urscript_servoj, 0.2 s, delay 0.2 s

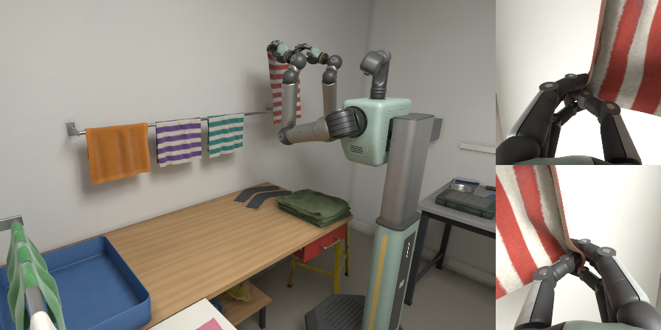R joints 71 -4 -25 120 46 -80 -24, 590 -81 1667, 93 20 30, -29 -7 95, 0, tips 0 -5 145, 23 -8 142, 0 8 149, -23 -12 139. L joints 67 -10 0 123 -28 -81 25, 587 122 1667, 93 -20 31, 30 -6 -95, 0, tips 0 -3 141, 23 7 142, 0 -13 151, -23 11 139. Torso joints 834. Base. Camera -581 1300 1550, 72 -63 -30, -65 -76 1
servoj([1.2460, -0.0724, -0.4403, 2.0887, 0.8009, -1.4001, -0.4172]) # right
rq_move(255) # right
set_thumb([0.000, -0.005, 0.145]) # right
set_index([0.023, -0.008, 0.142]) # right
set_middle([0.000, 0.008, 0.149]) # right
set_ring([-0.023, -0.012, 0.139]) # right
servoj([1.1711, -0.1663, -0.0019, 2.1456, -0.4907, -1.4178, 0.4414]) # left
rq_move(255) # left
set_thumb([0.000, -0.003, 0.141]) # left
set_index([0.023, 0.007, 0.142]) # left
set_middle([0.000, -0.013, 0.151]) # left
set_ring([-0.023, 0.011, 0.139]) # left
set_torso([0.834])
set_base([0.000, 0.000, 0.0000])

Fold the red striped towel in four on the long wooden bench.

servoj([1.2457, -0.0749, -0.4354, 2.0884, 0.7976, -1.3997, -0.4211]) # right
set_thumb([0.000, 0.022, 0.127]) # right
set_index([0.023, -0.015, 0.139]) # right
set_middle([0.000, -0.015, 0.138]) # right
set_ring([-0.023, -0.013, 0.139]) # right
servoj([1.1711, -0.1694, 0.0017, 2.1445, -0.4929, -1.4158, 0.4373]) # left
rq_move(254) # left
set_thumb([0.000, -0.021, 0.127]) # left
set_index([0.023, 0.013, 0.139]) # left
set_middle([0.000, 0.015, 0.138]) # left
set_ring([-0.023, 0.012, 0.139]) # left
set_base([0.000, 0.000, -0.0002])
